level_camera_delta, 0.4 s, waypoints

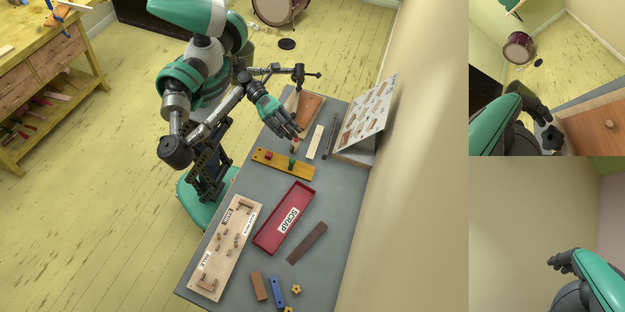R 184 764 672, 67 57 -47, -1 -63 -78, 96, tips 15 -12 123, 21 106 124, 4 106 125, -13 107 122, -28 104 102. L 376 1284 1441, 1 100 -1, -23 0 -97, 44, tips 15 -17 124, 24 -76 125, 7 -77 125, -10 -40 66, -21 -39 60. Base. Camera 1375, 0 81 59, 100 0 0

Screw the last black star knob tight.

R500500500501499500500t500500500r500500500 L500500496500444501500t500499500i500500500r500500499l500500500 B500501500
